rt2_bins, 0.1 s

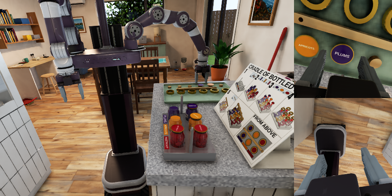R 362 -136 175, -1 0 -100, 23 -97 0, 68. L 3 666 57, 0 0 -100, -6 -100 0, 63. Base. Camera 1096 170 480, -90 6 -43, 10 99 -6

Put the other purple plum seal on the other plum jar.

0 128 128 128 128 128 128 71 128 128 127 128 128 128 85 128 128 128
